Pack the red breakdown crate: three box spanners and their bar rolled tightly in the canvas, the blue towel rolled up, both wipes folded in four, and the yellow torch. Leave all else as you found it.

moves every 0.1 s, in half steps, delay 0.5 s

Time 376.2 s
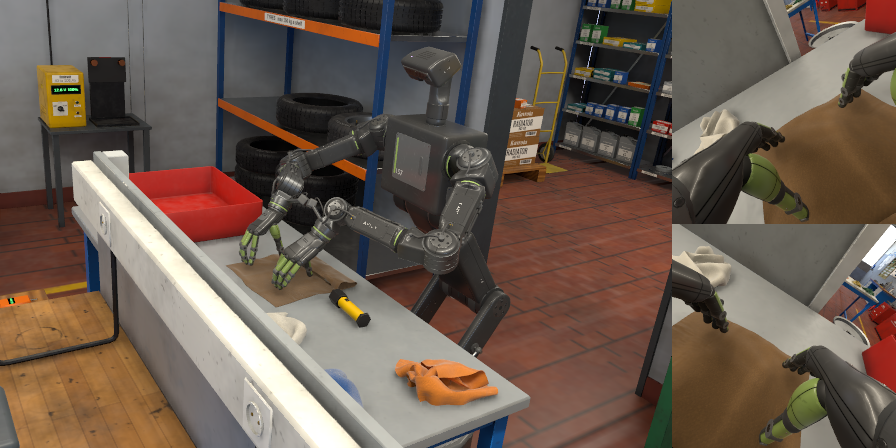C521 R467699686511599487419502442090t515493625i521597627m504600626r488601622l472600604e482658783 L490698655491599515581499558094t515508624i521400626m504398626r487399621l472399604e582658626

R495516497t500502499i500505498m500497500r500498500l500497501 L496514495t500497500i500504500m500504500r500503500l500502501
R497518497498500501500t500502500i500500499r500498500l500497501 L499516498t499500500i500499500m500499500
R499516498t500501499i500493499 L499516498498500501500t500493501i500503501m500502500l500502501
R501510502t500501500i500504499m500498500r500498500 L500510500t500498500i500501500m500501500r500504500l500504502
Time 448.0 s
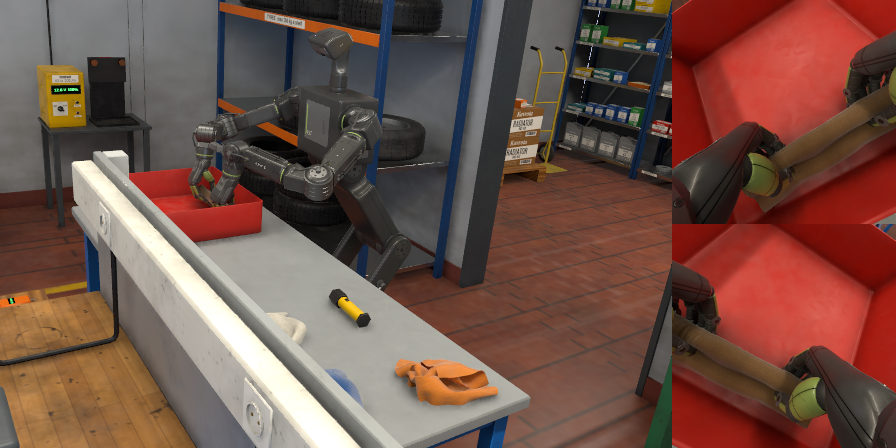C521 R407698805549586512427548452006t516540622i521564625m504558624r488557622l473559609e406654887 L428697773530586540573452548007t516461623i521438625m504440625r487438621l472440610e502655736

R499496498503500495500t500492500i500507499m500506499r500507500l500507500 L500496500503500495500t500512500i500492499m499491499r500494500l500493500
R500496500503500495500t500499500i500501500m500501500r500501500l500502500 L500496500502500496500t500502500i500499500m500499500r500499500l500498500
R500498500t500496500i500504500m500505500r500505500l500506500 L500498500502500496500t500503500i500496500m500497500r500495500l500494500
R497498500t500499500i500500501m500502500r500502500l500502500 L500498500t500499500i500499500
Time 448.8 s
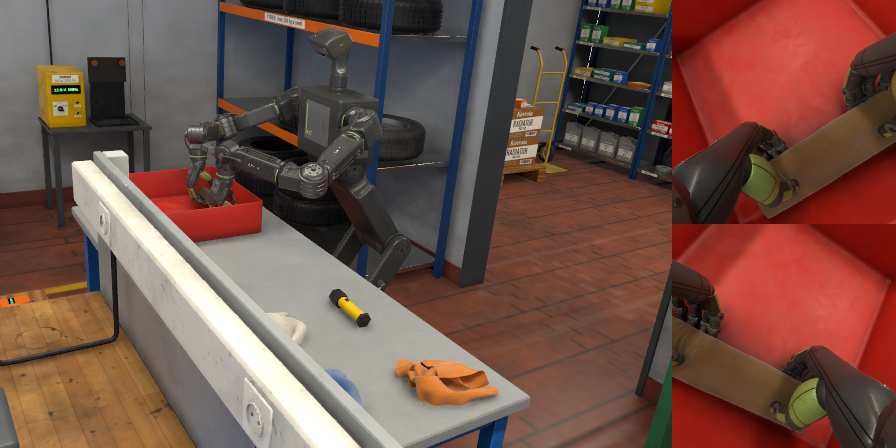C521 R406698804559579517433560456030t515524624i521570625m504569625r488569622l473571609e406653882 L427697772539579546568441544034t515478624i521429625m504429625r487430622l472430609e498654738

Rt501495500i500505500m500504500r500505500l500505500 Lt500505500i500496500m500496500r500496500l500496500
R500498500502500499500t500499500i500501500m500500499r500501500l500501500 L499498498t500501500i500499500m500499500r500499500l500499500
R500498500t500495500i500504500m500505500r500505500l500505500 Lt500505500i500496500m500495500r500496500l500495500
R500496500i500502500 L500496500m500497500
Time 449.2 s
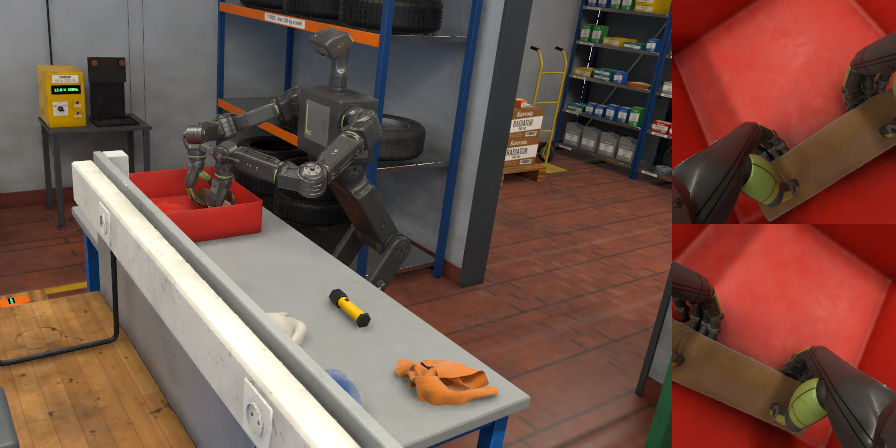C521 R406697804559579518433560457037t514521624i521573625m504573626r488573622l473575609e406653881 L427697772540579547567440544037t515479624i521427625m504427625r487426622l472425609e497654739

R500496500499500498500m500504500 L500496500500500497500
Rm500501500
R501500502500500500500m500499500 L501498502500500500500
hold
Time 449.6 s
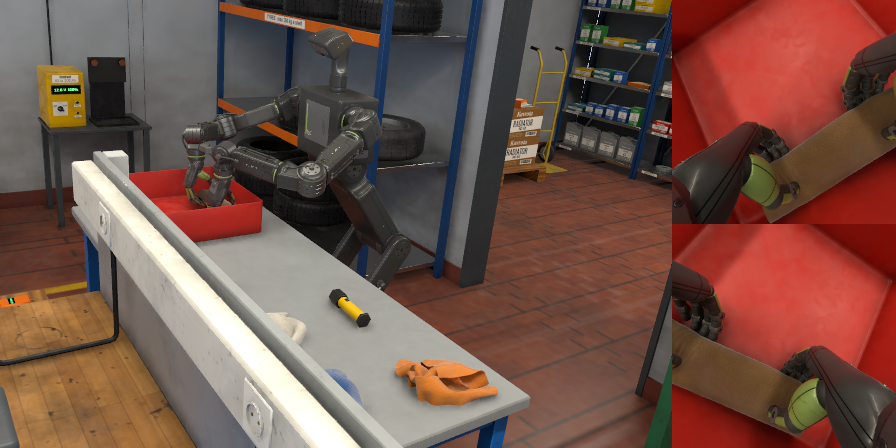C521 R405697804560578519434561457043t515518624i521577626m504576625r488576622l473578610e406653881 L426696771541578548566439543043t515482624i521424625m504424625r487423622l472422610e497654739

hold
R504498502503500495500r500499500l500499500 L503498500502500496500m500501500
R504498502505500491500i500499500m500499500 L504498502505500491500t500499500r500501500l500501500
R503498500507500489500 L503498503507500489500
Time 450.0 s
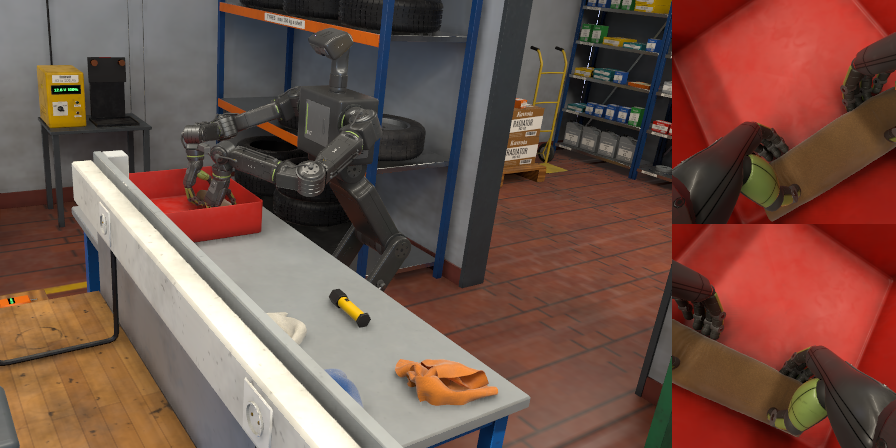C521 R405697804560578518434561457049t515515624i521579626m504580625r488580622l473582610e406652880 L426696771542577548566438543049t515485624i521422625m504421626r487421622l472418610e496653740

R504498502507500489500t500501500r500496500l500496500e499490480 L501498502507500489500t501498500i500501500r500504500l500504500
R504498502506500492500r500499500l500499500 L504498502508500491500t500499500m500501500r500501500l500501500
R505498503506500492500m500499500 L505498503506500492500
R505498503505500493500l500502500 L505500503505500493500r500499500
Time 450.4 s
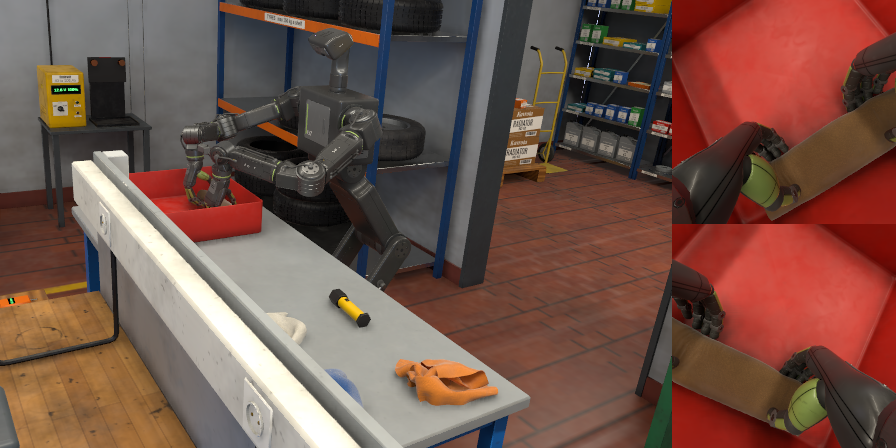C521 R405697804562576519435563458049t515515624i521579626m504579625r488580622l473582610e406652880 L426696771542577548565437543049t515485624i521422625m504421626r487421622l472418610e496653740

R507500505503500495500 L505498503503500495500
R507500505503500495500 L508498504502500496500
R507500505m500499500 L508500504500500497500m501501500
R507500505 L508500504500500497500
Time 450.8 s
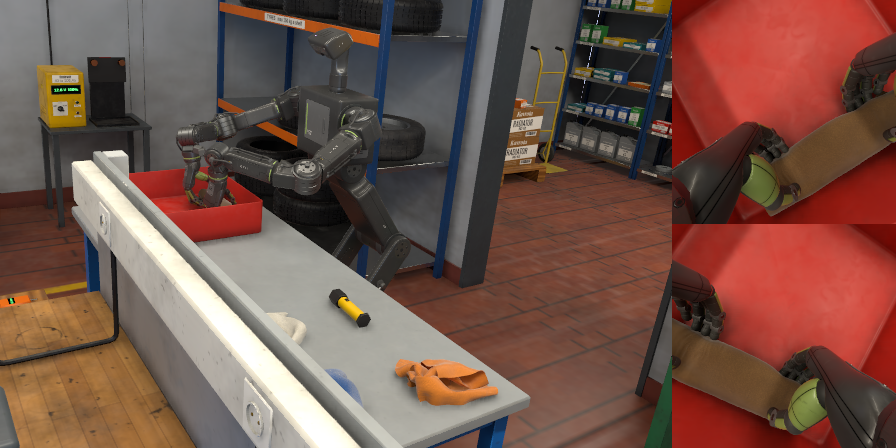C521 R406697804567570523440570461048t515515624i521578626m504578625r488577622l473579610e407651877 L427696772549570553559429539047t515484624i521422625m504422625r487423622l472421610e493653741

R508500506502500496500 L507500505502500496500
R508500506 L507500505
R508500504502500496500 L507498505502500499500
R508500504m500501500 L509498505503500497500m499500500
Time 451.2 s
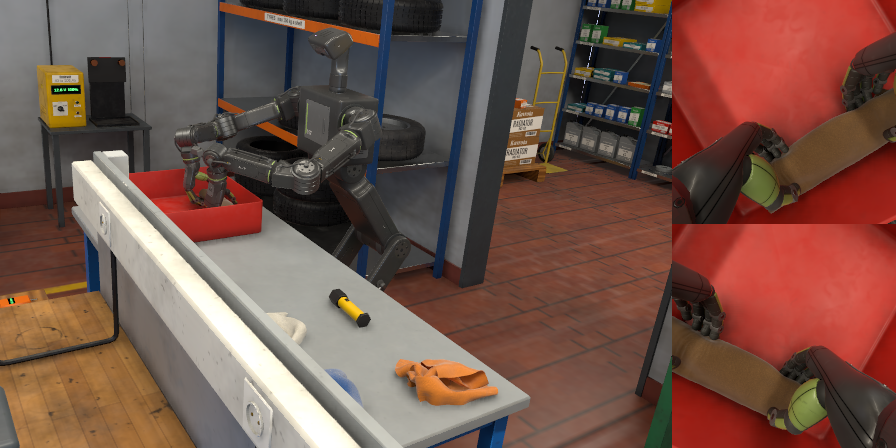C521 R406697804570567525443574463047t515516624i521578626m504577625r488578622l473580610e407651875 L428696772551567554557426537047t515484624i521422625m504422625r487422622l472420610e492653742

R509500505503500497500i500499500 L509500505
R508500506 L509500505502500496500r500501500
R509500505502500496500 L509500505
R509500505m500501500 L509500505502500496500
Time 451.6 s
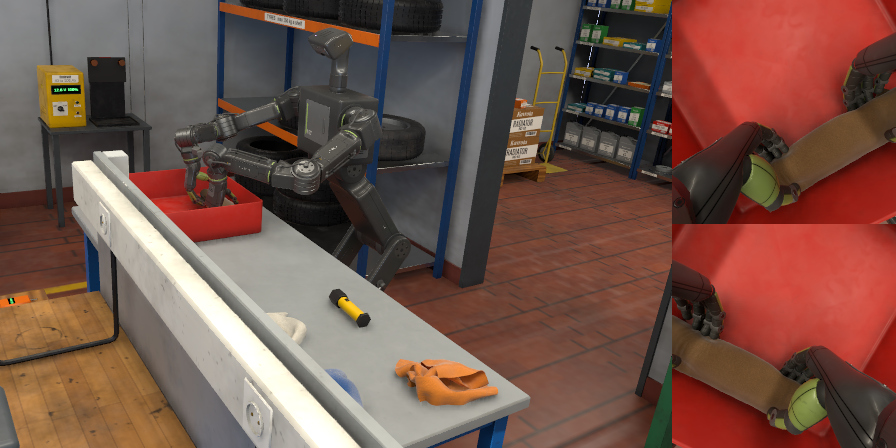C521 R407697805571565526444575464046t515516624i521578626m504576625r488578622l473580610e407651876 L428696773552565555556425536047t515484624i521422625m505423625r487422622l472420610e492653742

R509500505502500496500 L509500505
Rm500502500 Le499496498
R505502503
Rm499502500 Lm500499500
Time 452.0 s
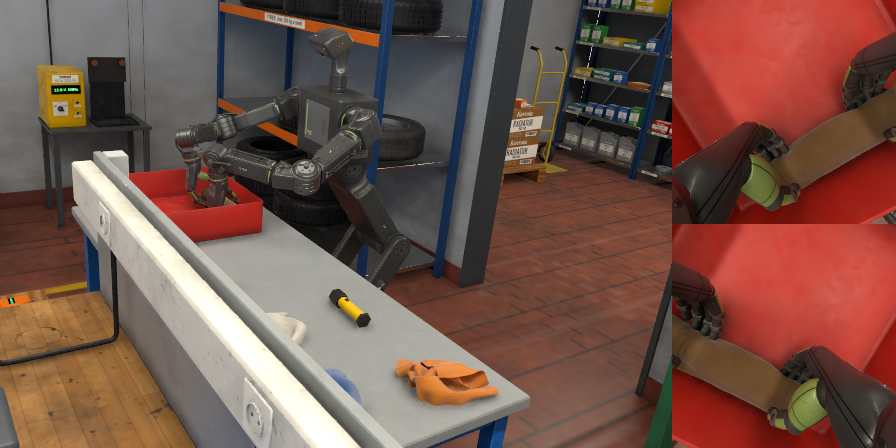C521 R408697806572564527445576465046t515516624i521577626m504577625r488578622l473580610e407651876 L429696773553564555554424535047t515484624i521422625m504423625r487422622l472420610e492653742

Lr500500499
R503500503500500500500 L503500500
R492496496498500504500m499502501 L492494494498500504500
R480490488495500509500t500499500i500502500m499504501r500502500l500501500 L480488488495500509500t500501500i500499500m500497500r500498500l500498500
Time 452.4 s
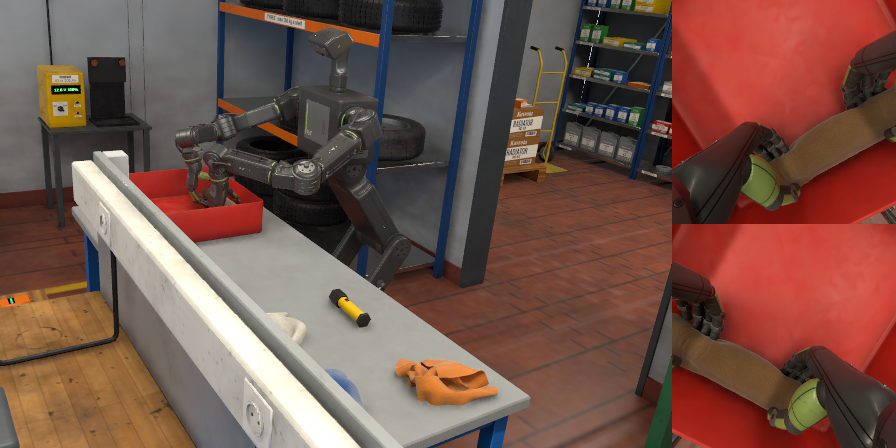C521 R409696806573563527447577465046t515516624i521577626m504577625r488578622l473580610e407652876 L430696774554563556554423535047t515484624i521422625m504423625r487422622l472420610e493653742

R475478482491500515500m500504501 L475476485491500515500
R476466483487500519500t500497500i500504500r500504500l500503500 L475468485487500519500t500504500i500497500m500496500r500496501l500496500
R479458486485500523500m501501500 L477458485485498523500i500497500m500498500
R480452485482502525500t500495500i500504500m501502500r500504500l500504500 L480454488485500525500t500505500i500495500m500496500r500496500l501496500
R483450488483502527500 L483450488481500528500m500498500
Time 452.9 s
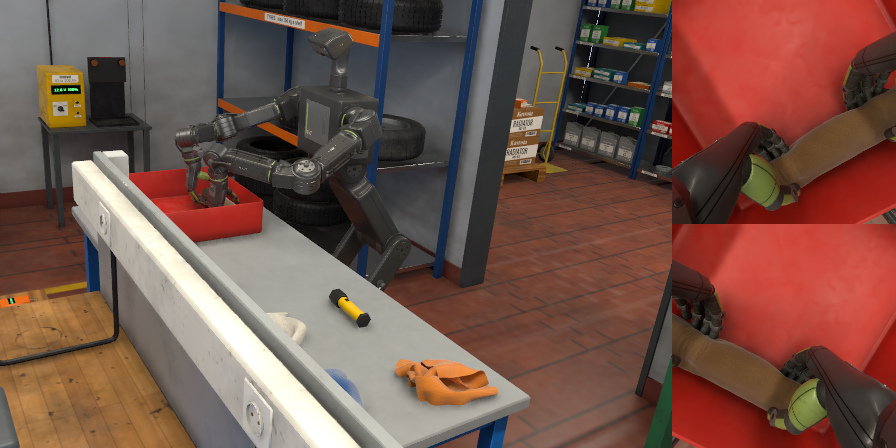C521 R408696806572564527446576464047t515516624i521577626m504578625r488578622l473580610e407651876 L429696773553564555555424535047t515484624i521422625m504422625r487422621l472420610e492652742

R487448490481500528500t500496500i500504500m500504500r500503500l500504500 L487448490481500528500t500504500i500496500m500496500r500497500l501497500
R491448495481500528500 L489448493483500530500m500498500
R495450497481500528500t500497500i500503500m500503500r500503500l500503500 L495450497483500530500t501503500i500497500m500497500r500497500l500497500
R501452502481500528500e491482528 L501452502483500527500
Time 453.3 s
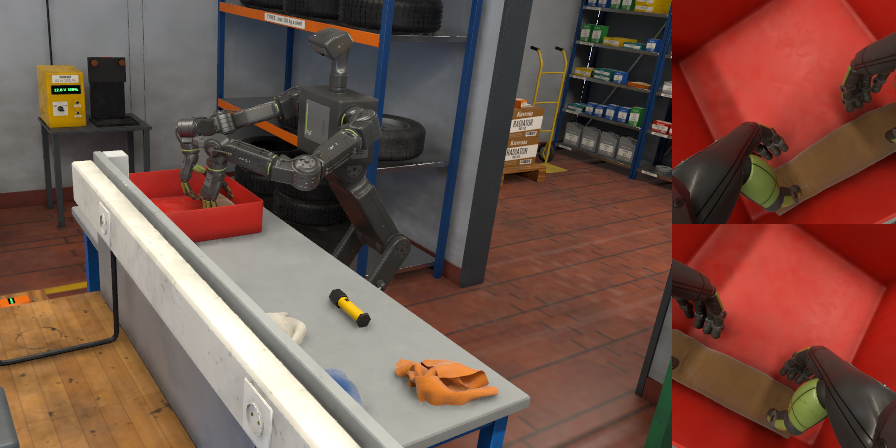C521 R402689801561577519435562457053t515513624i521581626m504581626r488582622l473583610e406648876 L423689769542577548565437543053t515487624i521419625m504419625r487418622l472416610e492649740

R505452503483500527500t500497500i500503500m500503500r500503500l500502499 L507452505483500527500t500503500i500497500m500497500r500497500l500498499
R509452505482500525500i500502500 L508452506483500527500t500502500e520484484
R512452506482500525500t500497500i500503500m500503500r500503500l500504499 L511452507483500527500t500503500i500497500m500497500r500497500l500496499
R512454508483500527500 L511454507483500527500
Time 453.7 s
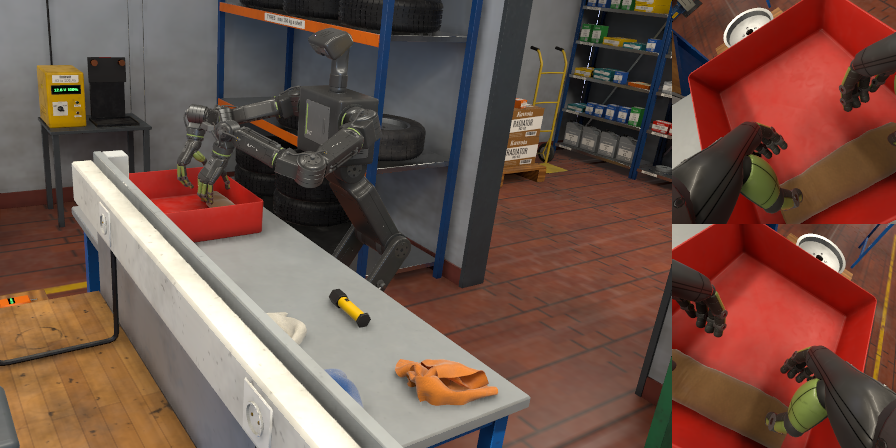C521 R398679799543590507423541450061t515509624i521585626m504585626r488585622l472588610e404644881 L419678767524590536577460550061t514491624i521415625m504415625r487415622l473412610e496645736

R511456507485500525500 L511458507486500524500i500499500
R507472505490500513500 L508474504491500515500
hold
R500500500500500500500
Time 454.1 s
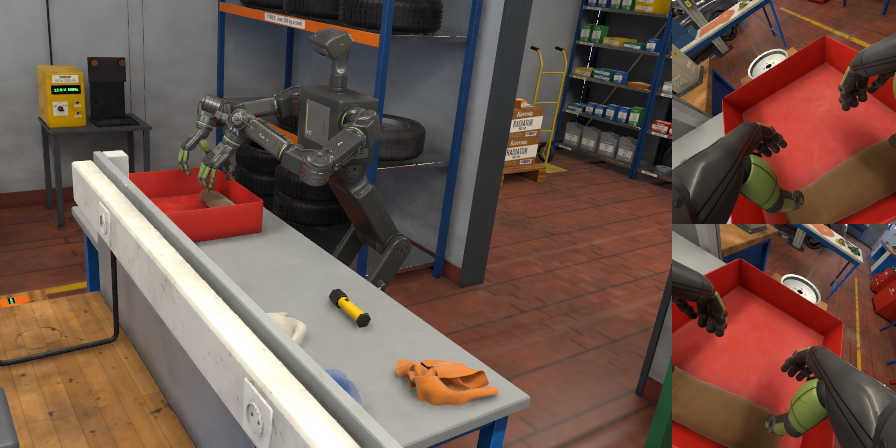C521 R398669799523597494417517446066t515506624i521588626m504588626r487588622l473587610e402641887 L419668767504597524583483554067t515494624i521412625m504412625r487412622l473413610e500642733

hold
hold
R504498502
hold
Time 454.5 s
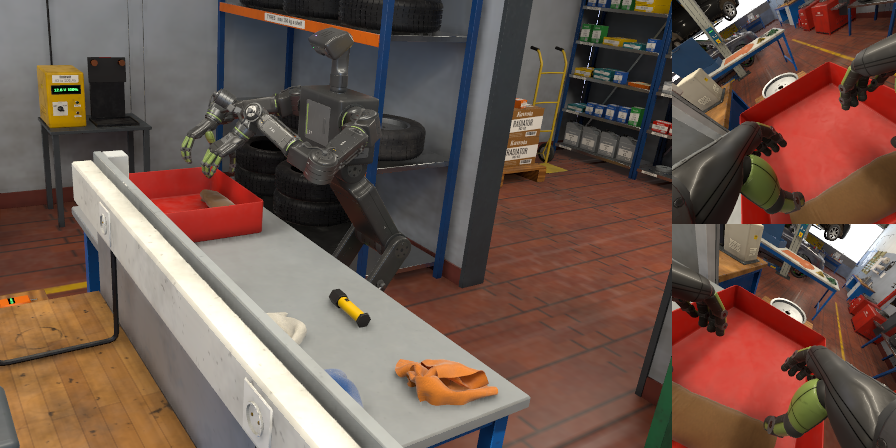C521 R399662800510598485416500446069t515505624i521589626m504589626r487590622l473591609e402639891 L420661768490598515584500554070t515495624i521411625m504411625r487410622l473409609e503640730

R504498502
hold
hold
hold
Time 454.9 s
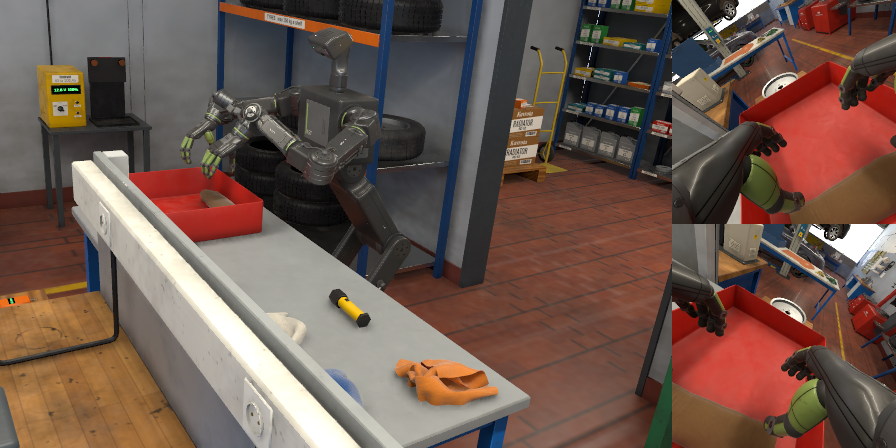C521 R399662799510598485416500446069t515505624i521589626m504589626r487590622l473591609e402639891 L420662767490598515584500554070t515495624i521411625m504411625r487410622l473409609e503640730

B495507500
B486518500
B476531500
B470540500
B467544500
B467543500
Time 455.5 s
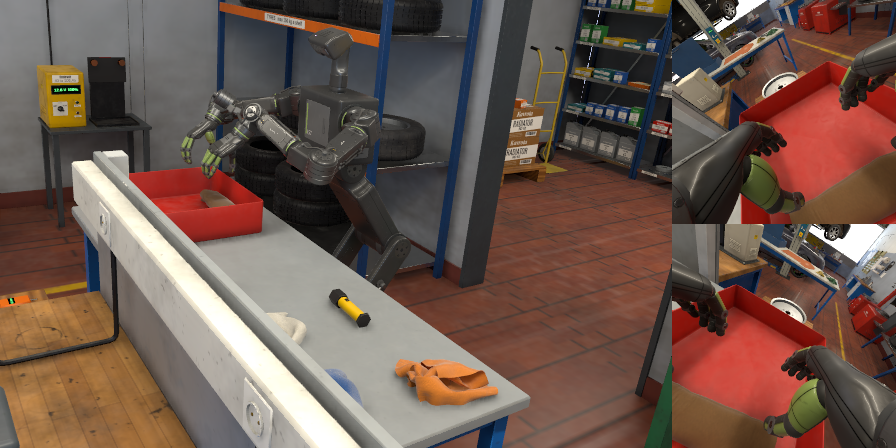C521 R399662800510598485416500446069t515505624i521589626m504589626r487590622l473591609e402639891 L420662767490598515584500554070t515495624i521411625m504411625r487410622l473409609e503640730

L493500503 B471538500
B479529500
B487517500
B496506500
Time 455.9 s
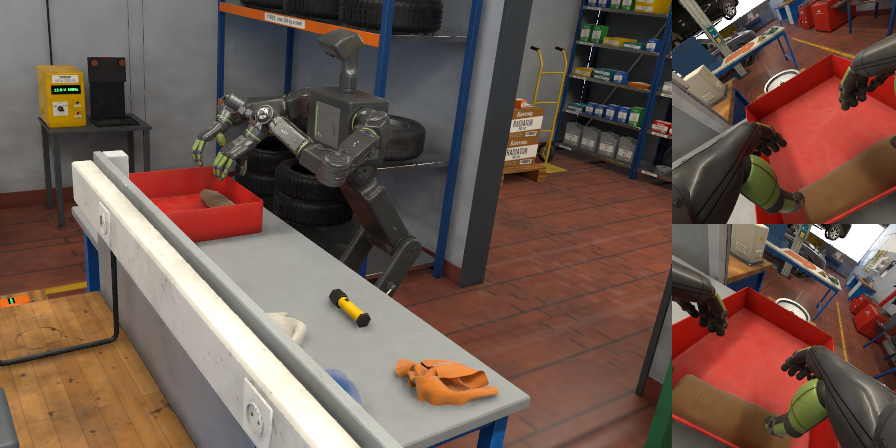C521 R413662795510598485416500446069t515505624i521589626m504589626r487590622l473591609e416639886 L434662763490598515584500554070t515495624i521411625m504411625r487410622l473409609e518640725

B501503500
B501507500
B500513500
B501519500
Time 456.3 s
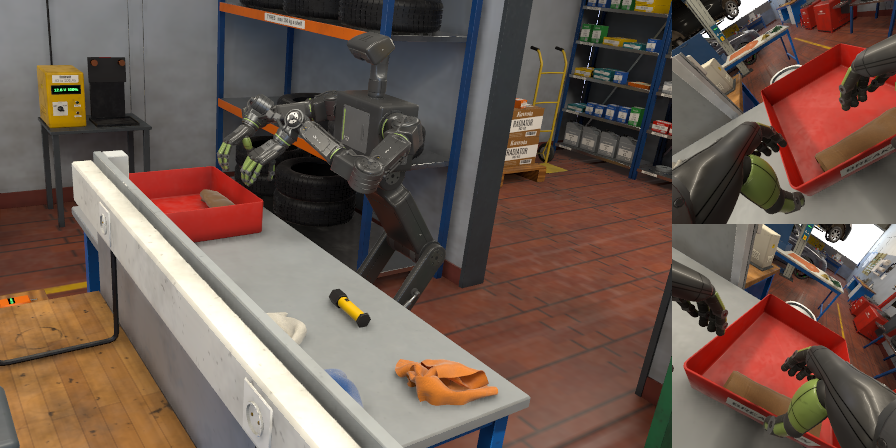C521 R434662787509599486416500446069t515505624i521589626m504589626r487590622l473591609e435639879 L455661754490598515584500554070t515495624i521411625m504411625r487410622l473409609e537640718

B501524500
B500529500
B501532500
B502536500
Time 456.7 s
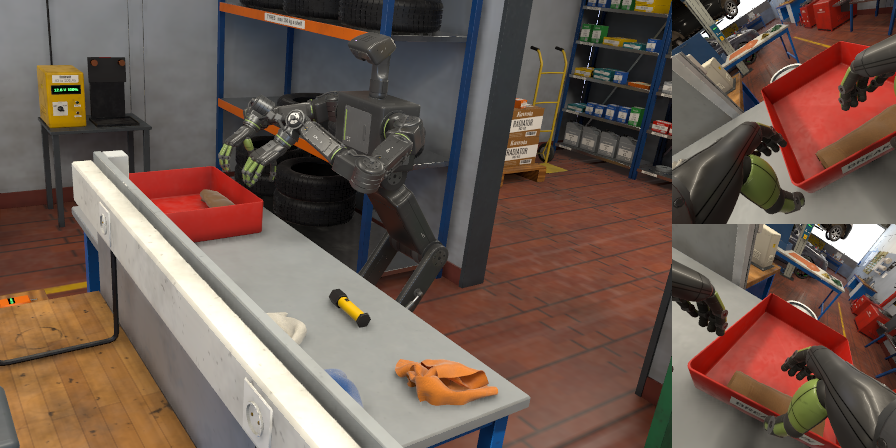C521 R434663786510598485416500446069t515505624i521589626m504589626r487590622l473591609e438640877 L455662754491598515584500554070t515495624i521411625m504411625r487410622l473409609e539640716

B502540500
B501544500
B502548500
B502552500
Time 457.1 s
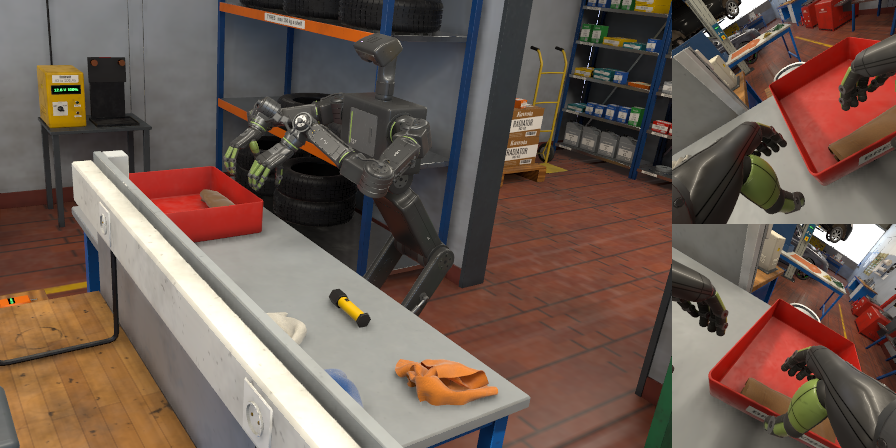C521 R440662778509598485416500446069t515505624i521589626m504589626r487590622l473591609e443639868 L460661746490598515584500554070t515495624i521411625m504411625r487410622l473409609e545640707

B502555500
B502557499
B502559500
B502562500
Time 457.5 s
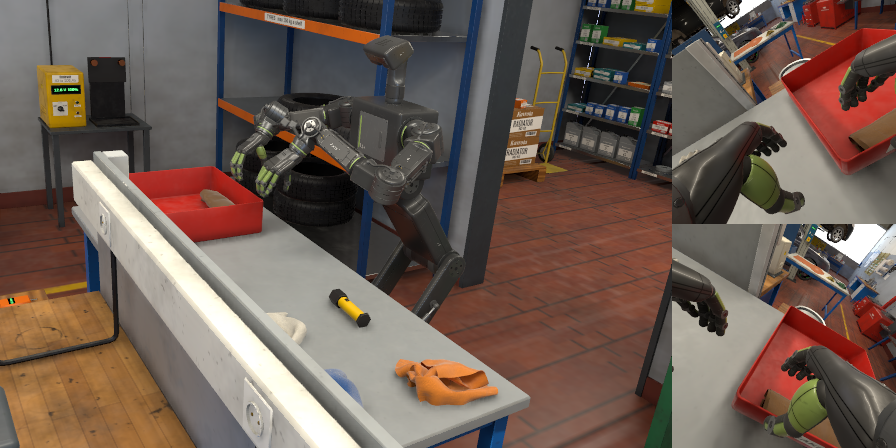C521 R449663762510598485416500446069t515505624i521589626m504589626r487590622l473591609e452639854 L469662730490598515584500554070t515495624i521411625m504411625r487410622l473409609e553640692

B503564500
B503566499
B502567500
B502567500
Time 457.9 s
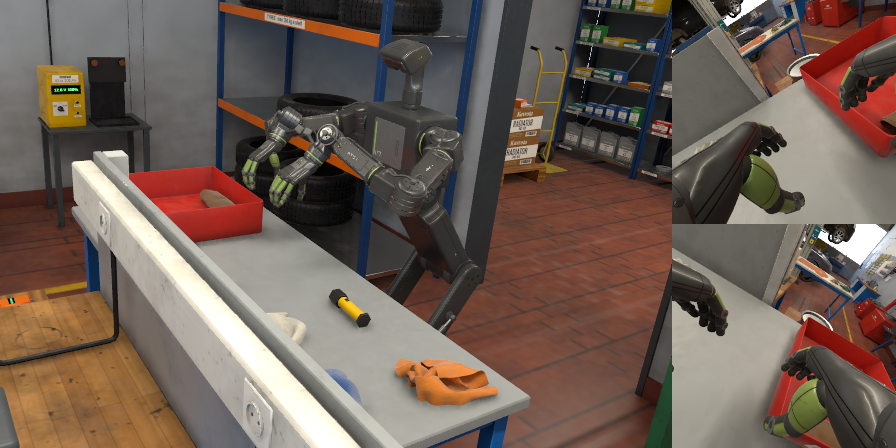C521 R460662744510598485416500446069t515505624i521589626m504589626r487590622l473591609e464639833 L480661712490598515584500554070t515495624i521411625m504411625r487410622l473409609e565640672

B503567500
B503567500
B502567500
B502567500
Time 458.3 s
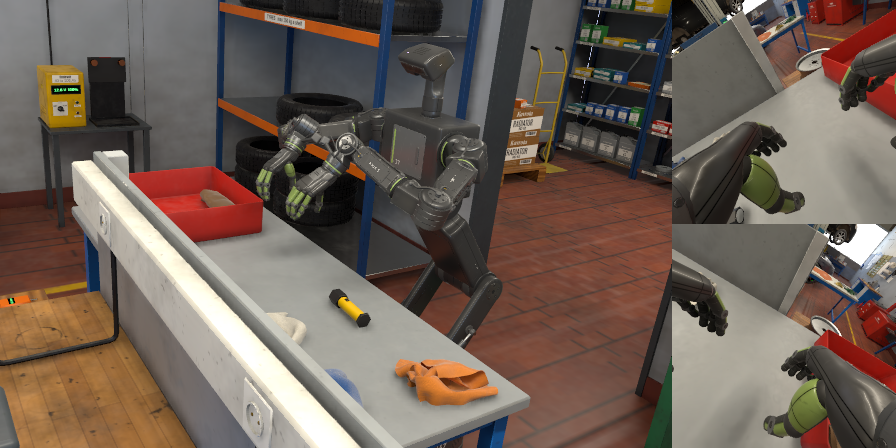C521 R475662717510598485416500446069t515505624i521589626m504589626r487590622l473591609e478639809 L496661685490598515584500554070t515495624i521411625m504411625r487410622l473409609e579640648

B503566500
B503564500
B502562500
B502561500
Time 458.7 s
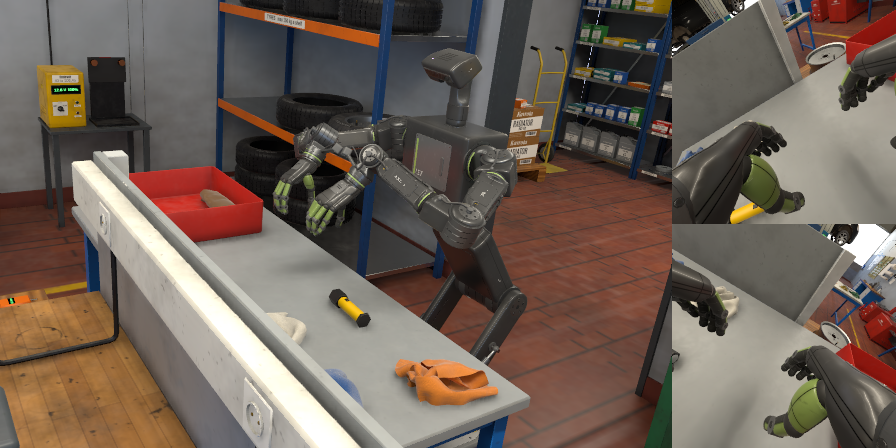C521 R491662691510598485416500446069t515505624i521589626m504589626r487590622l473591609e493639783 L511661659490598515584500554070t515495624i521411625m504411625r487410622l473409609e594640622

B502558500
B502555500
B502553500
B502549499
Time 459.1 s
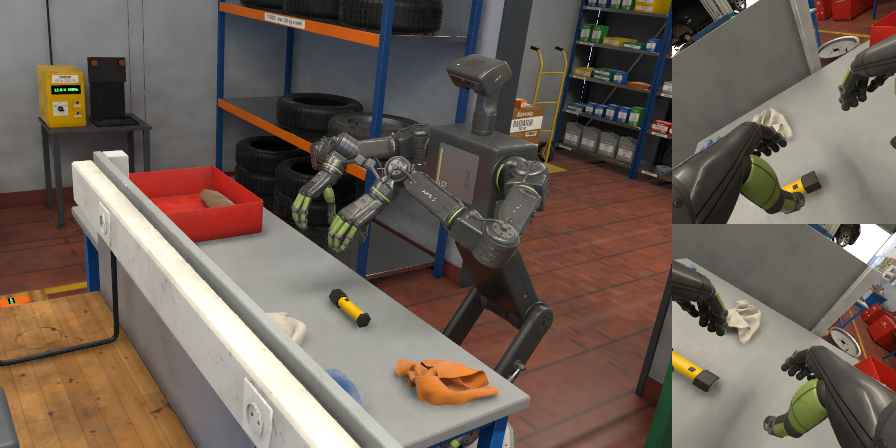C521 R506662666510598485416500446069t515505624i521589626m504589626r487590622l473591609e508639758 L526661634490598515584500554070t515495624i521411625m504411625r487410622l473409609e609640597

B502546499
B502542500
B501538500
B501534500
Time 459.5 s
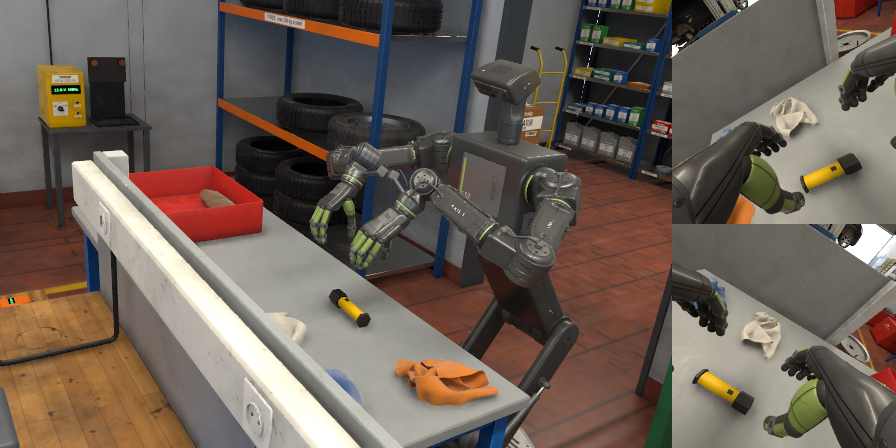C521 R517662646510598485416500446069t515505624i521589626m504589626r487590622l473591609e521639736 L538661614490598515584500554070t515495624i521411625m504411625r487410622l473409609e622640575

B501529500
B501524500
B501520500
B501515500
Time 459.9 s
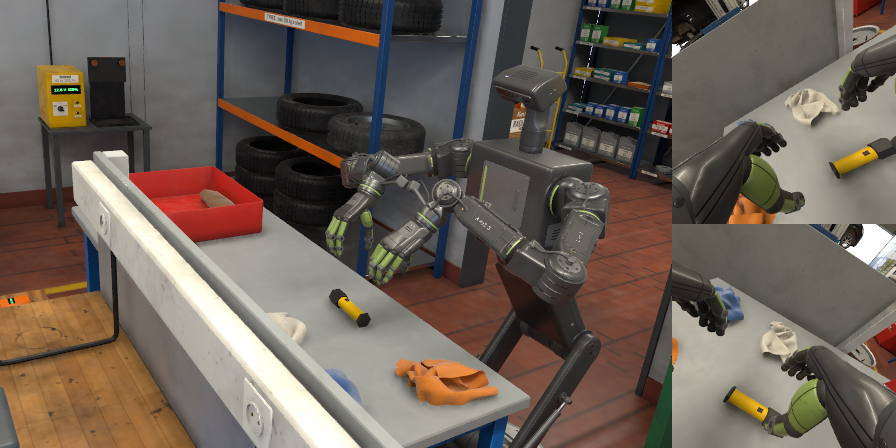C521 R529662626509598485416500446069t515505624i521589626m504589626r487590622l473591609e531639718 L549661594490598515584500554070t515495624i521411625m504411625r487410622l473409609e632640557

B500511500
hold
hold
hold
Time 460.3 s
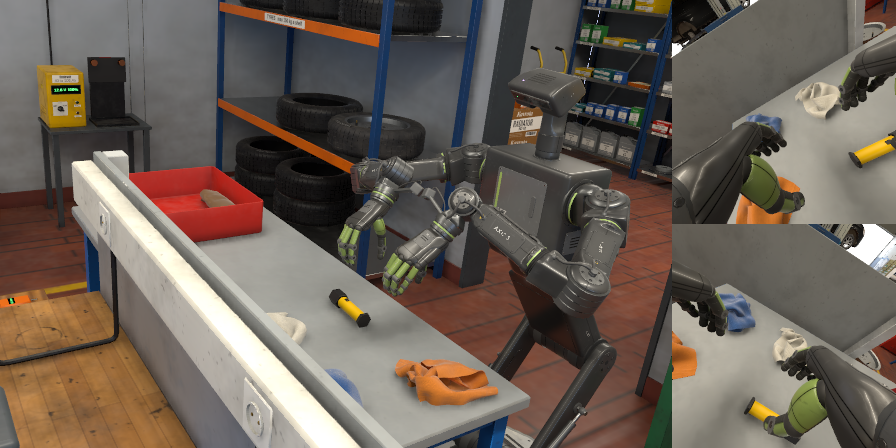C521 R535662616509598485416500446069t515505624i521589626m504589626r487590622l473591609e538639707 L556661584490598515584500554070t515495624i521411625m504411625r487410622l473409609e639640546

hold
hold
hold
hold
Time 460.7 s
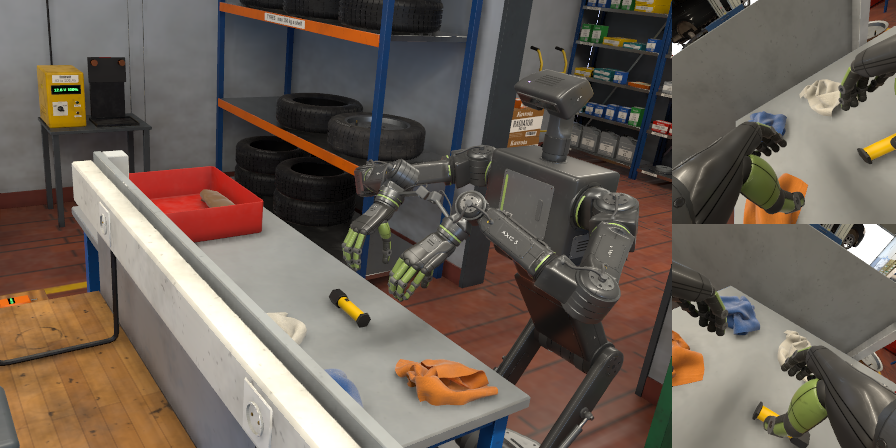C521 R538662610510598486416500446069t515505624i521589626m504589626r487590622l473591609e540639703 L559662578490598515584500554070t515495624i521411625m504411625r487410622l473409609e641640541

hold
hold
R491496520498496504500 L490514488493500511500t500499500r500502500l499501500
R481492536495492507500 L479532471486500521500t500494500i500503500m500502500r500504500l499503501
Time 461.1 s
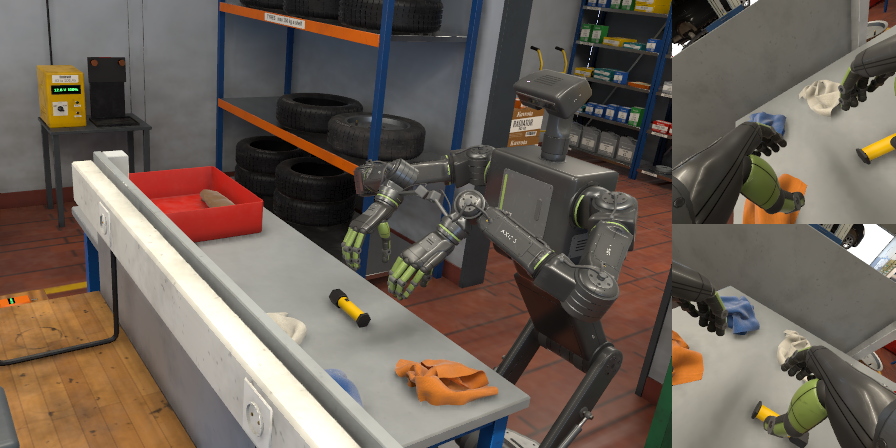C521 R538662611510598485416500446069t515505624i521589626m504589626r487590622l473591609e540639703 L558661579490598515584500554070t515495624i521411625m504411625r487410622l473409609e641640542

R476492543494492508500 L475540466485500525500t500496500i500504500m500504500
R476492543494492508500 L475536469483500527500t500494500m500502500r500504500l500502500
R476492543495490507500 L475538466483500527500t500498500i500504500m500504500l500500499
R474492541495490507500 L475538466483500527500t500494500m500501500r500504500l500501499
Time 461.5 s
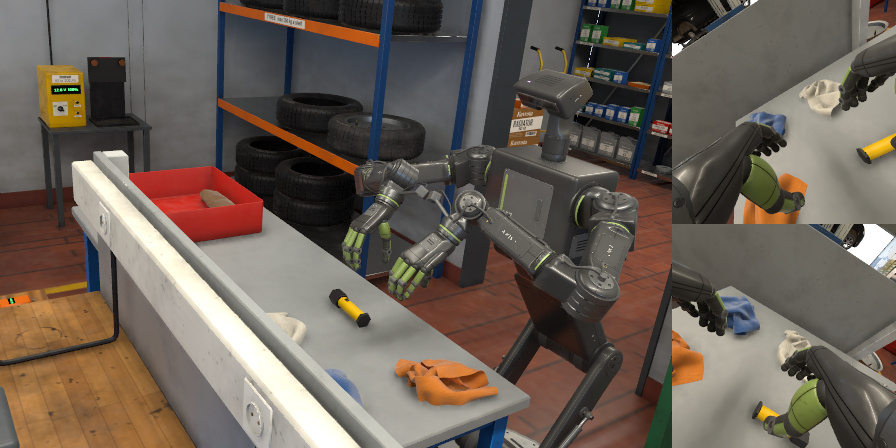C521 R538662611510598485416500446069t515505624i521589626m504589626r487590622l473591609e540639703 L558661579490598515584500554070t515495624i521411625m504411625r487410622l473409609e641640541

R476492540495492507500 L475538466483500527500t500498500i500504500m500505500l499497498
R477492542494492508500 L475538466483500527500t500495500m500501500r500504500l499501498
R477492542494492508500 L475540466485498525500t500489499i500507500m500504500l499500498
R478494539495492507500 L476538468486498524500t500498500i500501500m500501500l499500498e513532513
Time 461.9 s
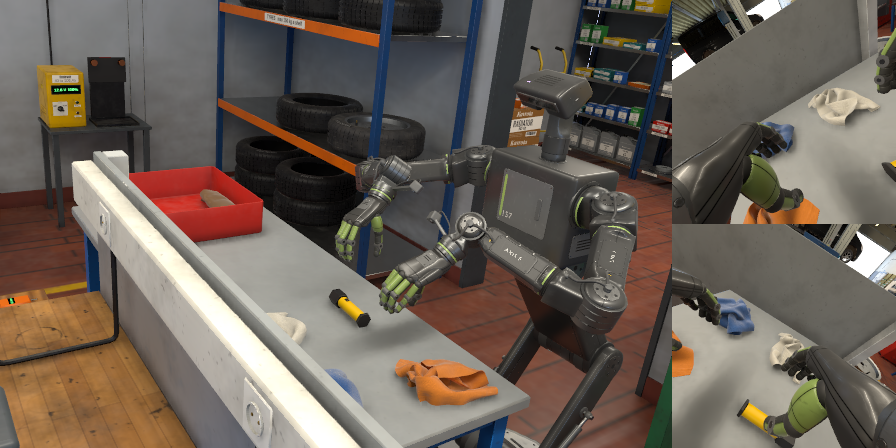C521 R533661619505598482419493441069t515505624i521589626m504589626r487590622l473591609e541640715 L552669572473596504582521553063t515491624i521414625m504414625r487414622l473415610e647647541

R486494524 L486522480490500516500t500491499i500506500m500504500l500499499
R496496508498498501500 Lt500505500i500499500
hold
R504498499 L503498500
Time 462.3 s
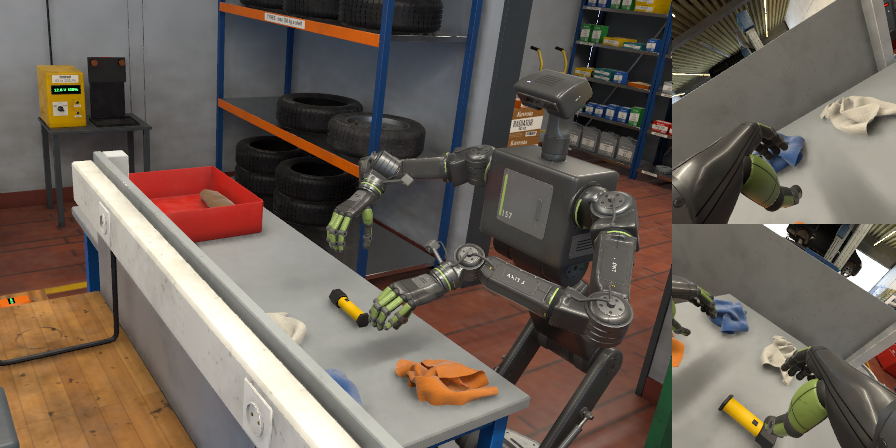C521 R527660628501598478424486436069t515505624i521589626m504589626r487590622l473591609e544639728 L545678563455589492576543548055t515487624i521418625m504417625r487418622l473417611e653655542

L500500500t500502500i499500500m500501500r500501500l500501500
L487514493500500503500i500501500
L475528485497500505500m500500501r500502500l500502500
L469534481497500505500t500495500i500503500m500501500
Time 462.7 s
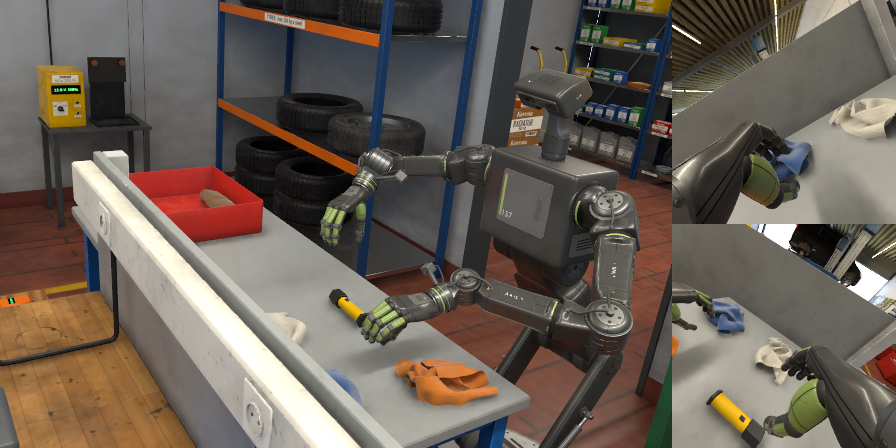C521 R523659633499597475427482434069t515505624i521589626m504589626r487590622l473591609e547638735 L541683559445583485571555545043t515479624i521423625m504420625r487420622l473418609e655659544

L468534482497500505500t500500501i500501500m500501500r500502500
L469534481497500505500t500495500i500503500l500501500
L470530483497500505500t500501500i500501500r500502500l500501500
L472526484497500505500t500495500i500503500m500501500r500501500
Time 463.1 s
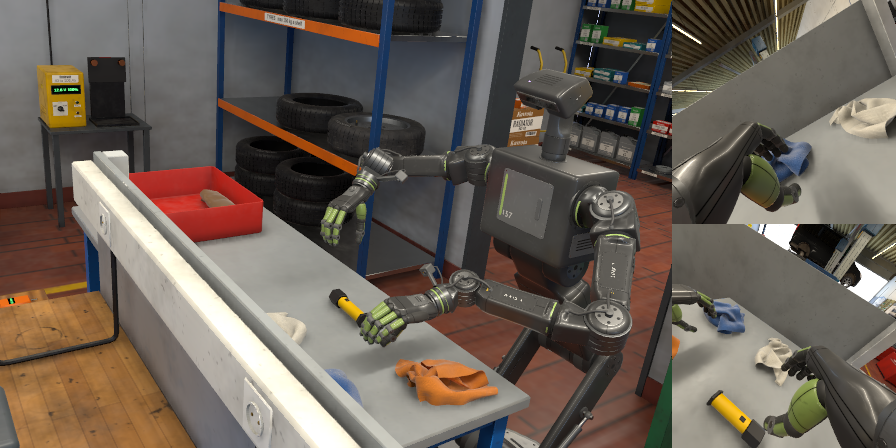C521 R523659633499597475427482434069t515505624i521589626m504589626r487590622l473591609e547638735 L540684558445582485570555545049t515485624i521421625m504421625r487420622l473419609e654660544

L476522486498500504500t499500500i500501500r500501500l500501500
L481516487i501500500m500502500e480504511
L483510488t500502500i500499500m500502500r500501500l500501500e481500508
L486506489t500501500e484500508
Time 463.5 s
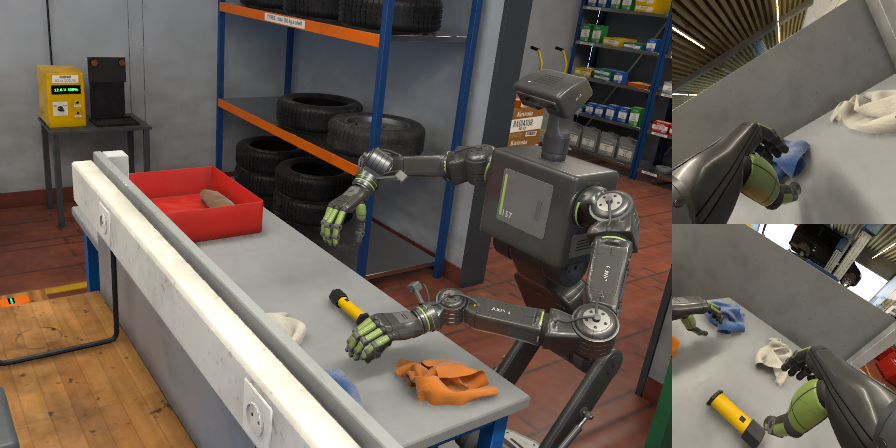C521 R523659633499597475427482434069t515505624i521589626m504589626r487590622l473591609e547638735 L533692554442580483568559543046t515483625i521423625m504422625r487422622l473420609e650664548

L487502490e485498507
L493498495498500501500e491498505
hold
L503498500
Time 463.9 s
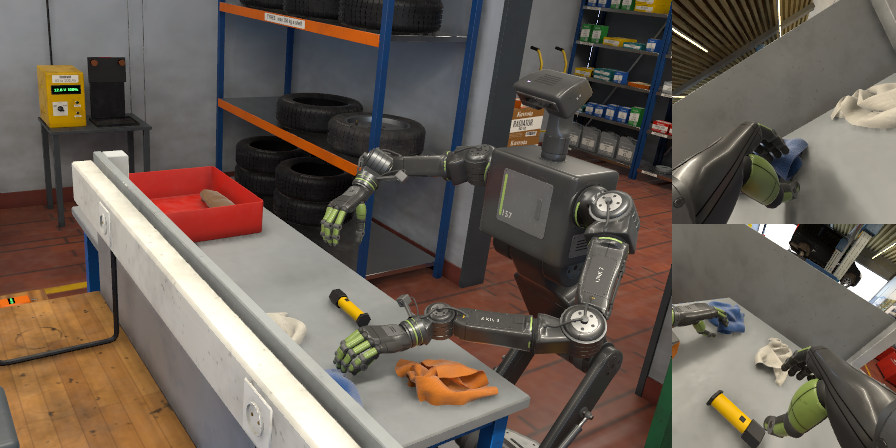C521 R523659633499597475427482434069t515505624i521589626m504589626r487590622l473591609e547638735 L527698550440578482567561542042t515481624i521425625m504423625r487423622l473421609e646667552

hold
hold
hold
L499498498t500497500i500502500m500501500r500506500l500506500
